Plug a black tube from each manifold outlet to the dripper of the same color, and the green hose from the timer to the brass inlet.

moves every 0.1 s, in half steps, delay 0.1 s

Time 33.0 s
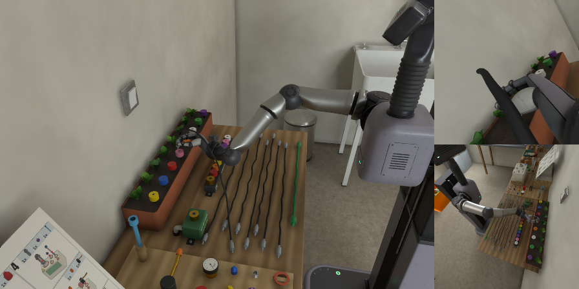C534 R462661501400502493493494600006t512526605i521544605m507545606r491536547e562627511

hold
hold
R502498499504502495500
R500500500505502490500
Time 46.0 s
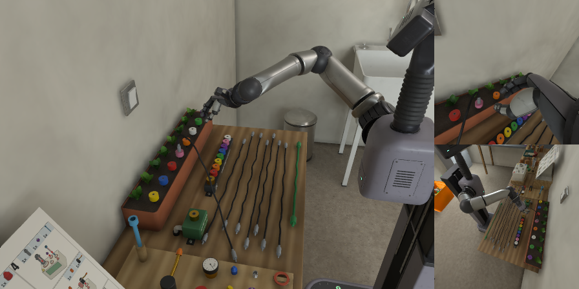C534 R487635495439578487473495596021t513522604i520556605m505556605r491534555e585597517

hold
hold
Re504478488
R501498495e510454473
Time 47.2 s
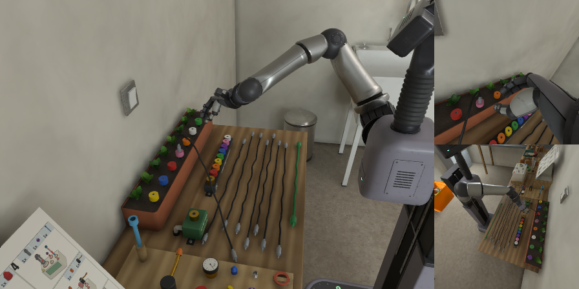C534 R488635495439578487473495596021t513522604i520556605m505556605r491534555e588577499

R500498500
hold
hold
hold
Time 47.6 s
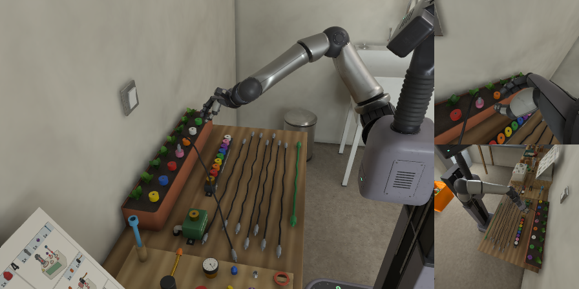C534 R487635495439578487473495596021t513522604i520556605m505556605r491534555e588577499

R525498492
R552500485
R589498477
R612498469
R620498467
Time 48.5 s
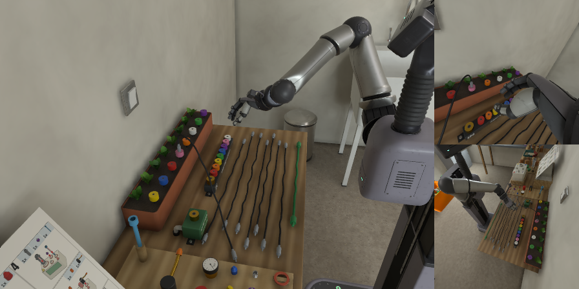C534 R514635489439578487473494596021t513522604i520556605m505556605r491534555e608573506

R519498493e510510517
R506498494
hold
hold
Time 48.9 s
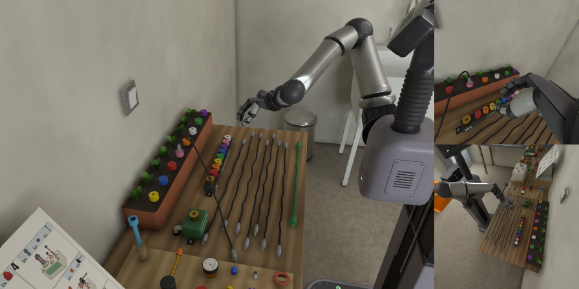C534 R518634488439578487473495596021t513522604i520556605m505556605r491534555e609574509

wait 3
R499500498
hold
hold
R497500499
R494498501501500502500
R489496509503502505500
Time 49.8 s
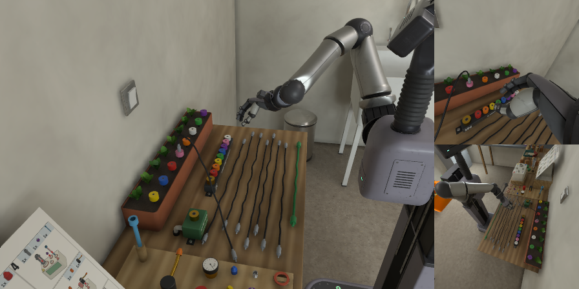C534 R518635488439578487473494596021t513522604i520556605m505556605r491534555e609574509

R483492518504502511500
R475490529507504515500
R467488539510504520500e493502500
R462486549512504523500e489502497
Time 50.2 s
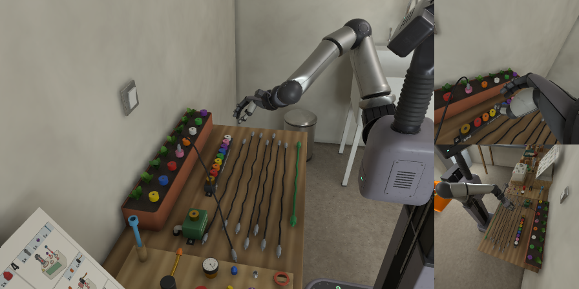C534 R514633493433574491475489596021t513522604i520556605m505556605r491534555e608575509

R457482556514504527500e487502498
R454478563516502530500e486504499
R454478567520500533500e484504500
R454478570522496533500e483506499
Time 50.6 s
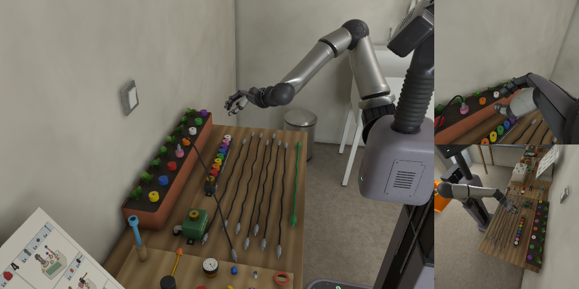C534 R506630503422563498479477595021t513522604i520556605m505556605r491534555e606575509

R456478571525492534500e481506500
R458480570528488530500e481508500
R463486567531482528500e479508501
R469494561531478524500e479510501
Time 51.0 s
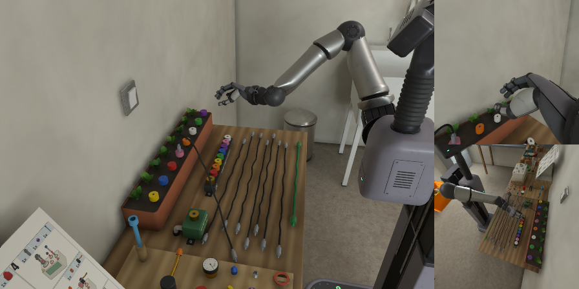C534 R499626516412548501479460589021t513522604i520556605m505556605r491534555e603576509

R476502557532472518500e479508501
R483512550534468510500e480510502
R492524545533464501500e480510502
R500540542533462492500e480510502
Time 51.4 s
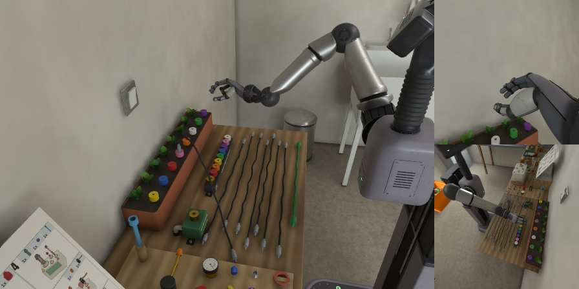C534 R495628525409541494469442575021t513522604i520556605m505556605r491534555e599578509

R510554540532460483500e479510501
R522568540533460473500e481510500
R536578544530462465500e483510499
R548586548528466457500e484508500
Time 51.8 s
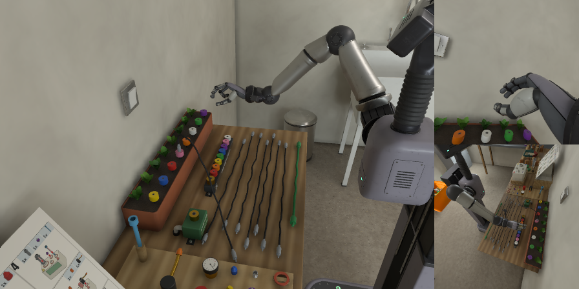C534 R498638532418554483446436555021t513522604i520556605m505556605r491534555e596580509

R560590553527470451500e484508500
R570590558525474445500e486508499
R579588562524478443500e486508499
R587582567523482442500e487508498
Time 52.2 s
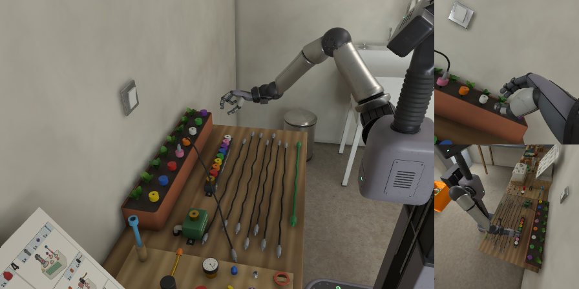C534 R510654541440578481422449536021t513522604i520556605m505556605r491534555e594581509

R594574570523488442500e487506498
R596564570521492443500e489506497
R597552568522496447500e489504497
R592540563519498451500e489504497
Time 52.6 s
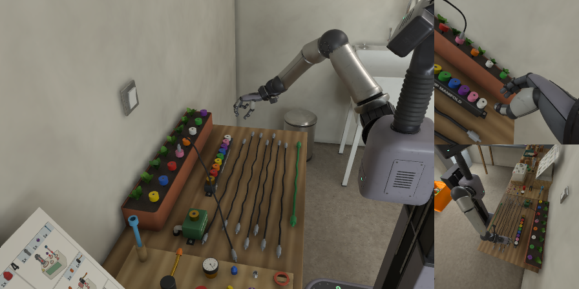C534 R526667553470595489407473526021t513522604i520556605m505556605r491534555e592582509

R584530557518498456500e492504498
R573520552515500463500e492504498
R564516543514500468500e493504500
R551510534511502475500e495502499
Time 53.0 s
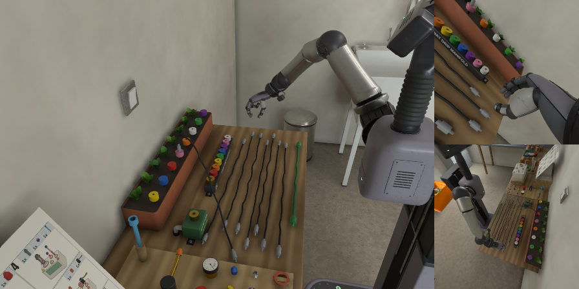C534 R540671563492600497403493524021t513522604i520556605m505556605r491534555e591583509

R537504522507502481500e495502499
R522502513
R510500505504500495500
R503498501
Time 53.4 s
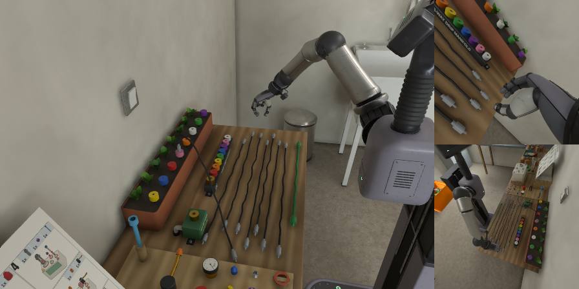C534 R545672566500600501403500525021t513522604i520556605m505556605r491534555e590583509

hold
R501498497500500500500
R501498497
R501500497
R501522497
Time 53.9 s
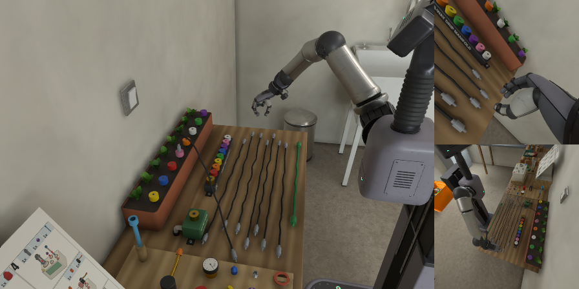C534 R545672566500600501403500525021t513522604i520556605m505556605r491534555e590583509

R501550497
R501568497
R501570497
R501550497
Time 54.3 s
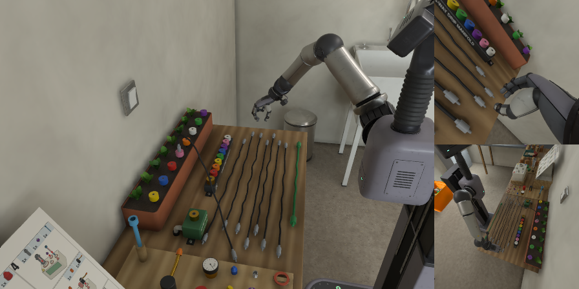C534 R545682566500600501403500525021t513522604i520556605m505556605r491534555e590587513

hold
R501508497
hold
hold
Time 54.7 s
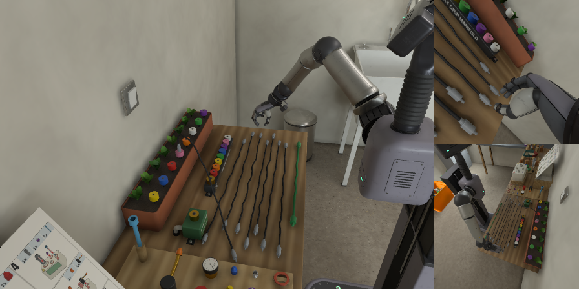C534 R545685566500600501403500525021t513522604i520556605m505556605r491534555e590589515

hold
R498508492e507504508
R496518486
R494534478
R493542476502502499500
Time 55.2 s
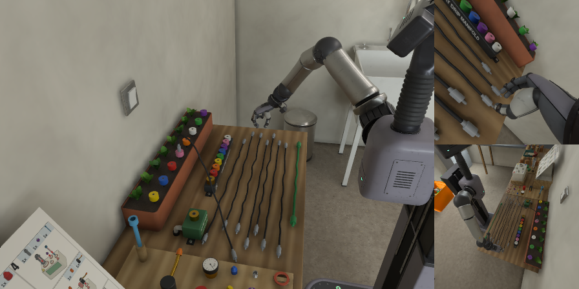C534 R544688565500600501403500525021t513522604i520556605m505556605r491534555e591590516

R494548478
R496544486
R499536491
R501526497
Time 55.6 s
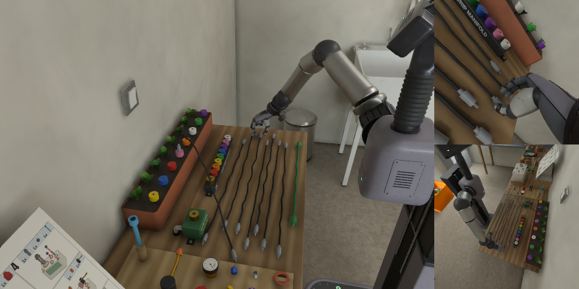C534 R544696562501600502403500526021t513522604i520556605m505556605r491534555e591594520

R501516497
hold
hold
Ri501500500
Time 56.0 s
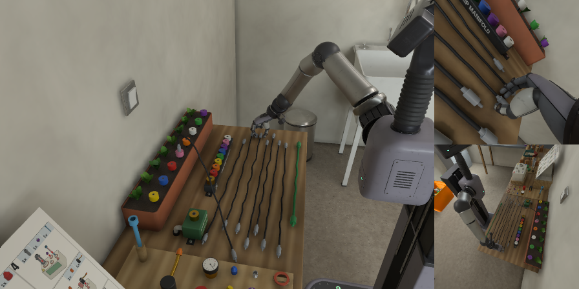C534 R543698562501600502403500525021t513522604i519556605m505556605r491534555e592595521

hold
hold
Rt500504500i500496500m500495500
hold
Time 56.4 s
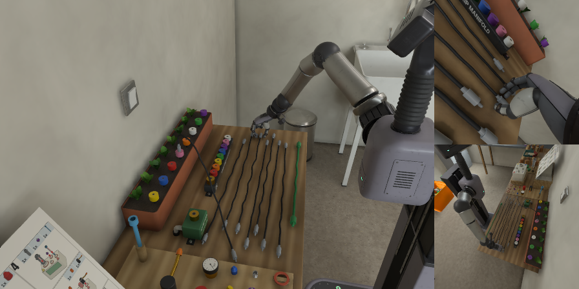C534 R543698562500600502403500526020t513523604i520555605m505555605r491534555e592595521

Rt500504500i500495500m500495500
Rt500504500i500495500m500495500
Ri500495500m500495500
Rt500499500i500494500m500499500
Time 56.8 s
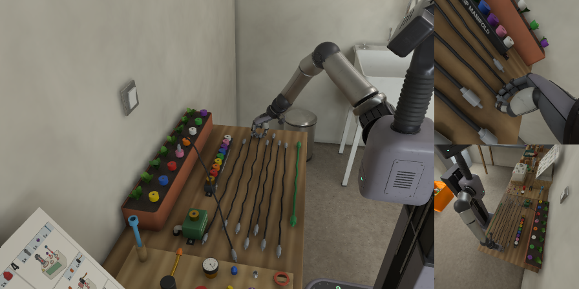C534 R543697562500600502403500525011t513526605i520551606m505549606r491534555e592595521

Ri500494500
Ri500494500
Rt500505499i499497499m500497499
Rt501513496i498494497m500493497r500500498
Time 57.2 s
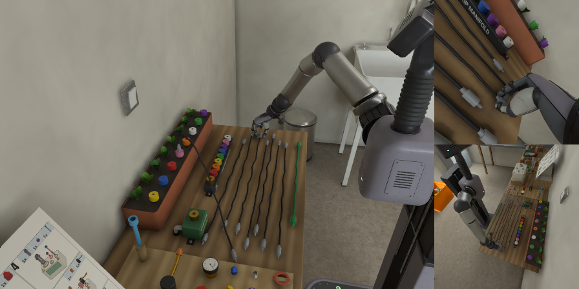C534 R543697562500600502403500525009t513525604i521546606m505549605r491534555e592595521

Rt502520493i497491495m500490495
Rt502522492i497489495m499490495r500500497
Rt502521492
Rr500500498
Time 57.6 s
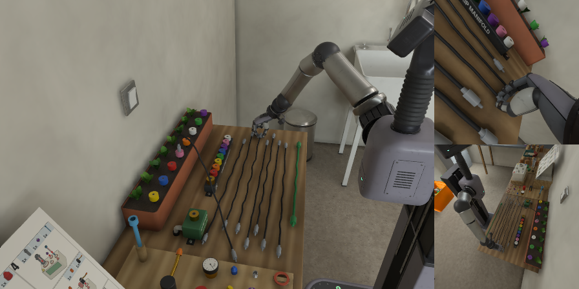C534 R543698562500600502403500525006t512528604i519546605m505548605r492534552e592595521

Rm500490495r500500498
Rr500500498
R502496499
R495478496r500501498
R487454494499500503500e499472479
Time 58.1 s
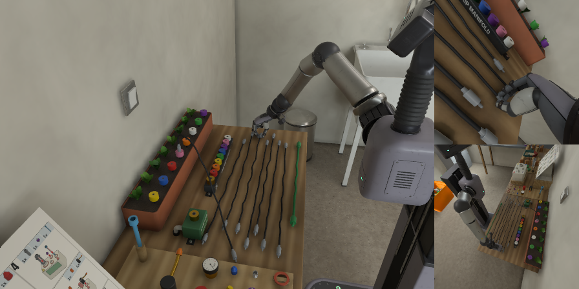C534 R544697562501600502403500525006t512528604i519546605m506548605r492534550e592594520

R473418486495498510500e501456467
R459396478488498519500m499489495r500501498e510452466
R448396473479500531500e525462483
R442410470470502544500e540482508
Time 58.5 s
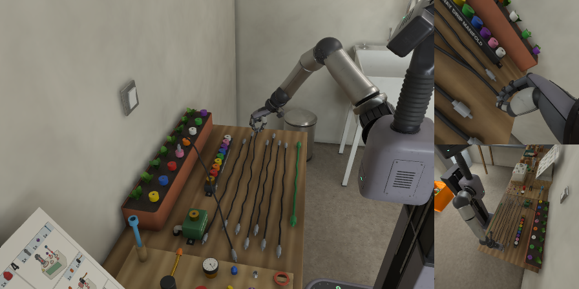C534 R538685560494600498403495525006t512528604i519546605m506548605r491536548e593587515

R437428470464506552500
R437438470461508556500
R437448470460510557500
R439452469459512555500
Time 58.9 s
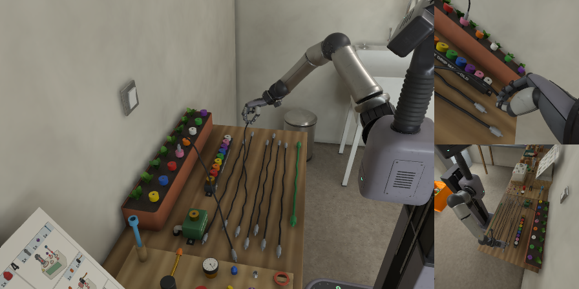C534 R527673554466592479409473531006t512528604i519546605m506548605r491536547e601589521

R439456469459516555500
R440460471457518552500
R439462469456520550500
R439462469455522549500
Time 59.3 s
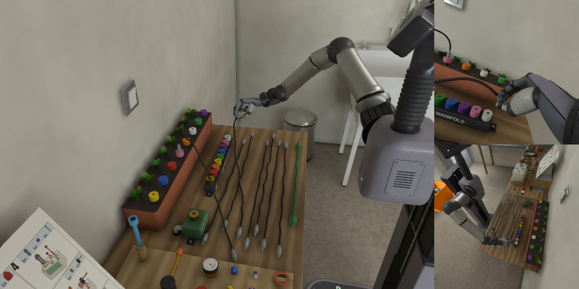C534 R516665549438569464424456547006t512528604i519546605m506548605r491536547e606596528

R437464470452524545500
R436468468450526542500
R425476461450528533500
R412484448450528526500
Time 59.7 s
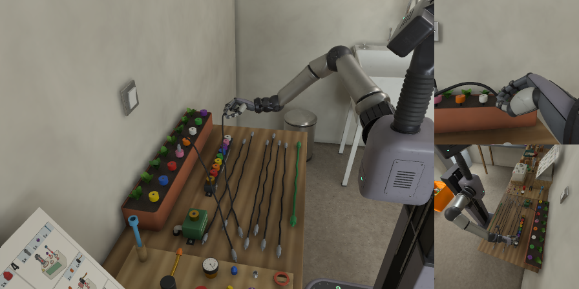C534 R504658544418540459443455569006t512528604i519546605m506548605r491536547e605605531

R397488434451530520500
R388490423454530516500
R384492416457532514500
R385500415458530511500
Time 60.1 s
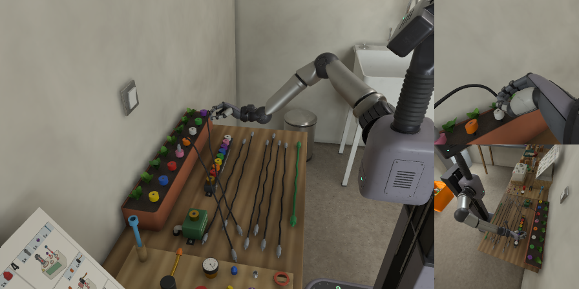C534 R487655534408519466461471587006t512528604i519546605m506548605r491536547e589608525

R400516423460526510500
R420530436464520510500
R447538455473512509500
R469536472482504509500
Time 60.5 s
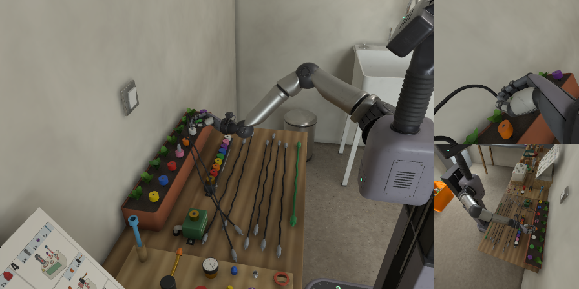C534 R470658523403506476475489596006t512528604i519546605m506548605r491536547e574614516

R486524485
R496510493495500503500
hold
hold
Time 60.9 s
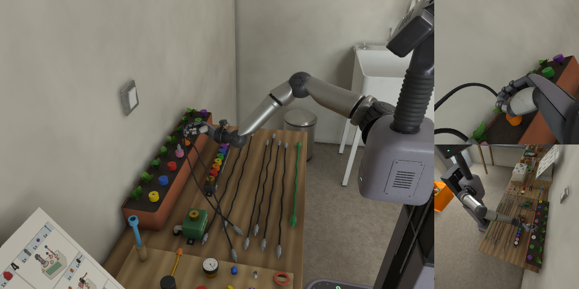C534 R467662520403502477477494597006t512528604i519546605m506548605r491536547e571618514

hold
hold
hold
R503496498
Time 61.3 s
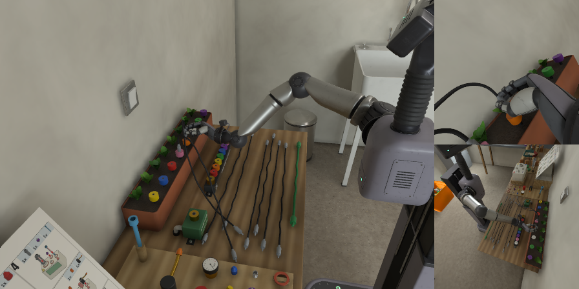C534 R467662520403502477477495597006t512528604i519546605m506548605r491536547e571618514

hold
hold
hold
hold
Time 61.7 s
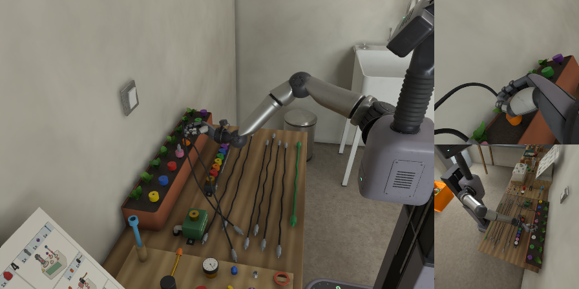C534 R467662520403502477477495597006t512528604i519546605m506548605r491536547e571618514

hold
hold
hold
R501500497498500497500
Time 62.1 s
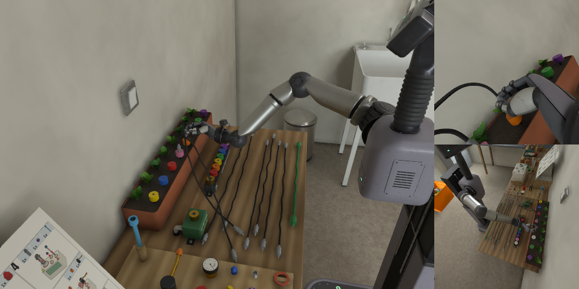C534 R467662520403502477477495597006t512528604i519546605m506548605r491536547e571618514

R499502498495500491500
R499504498
R499504498
R501506497
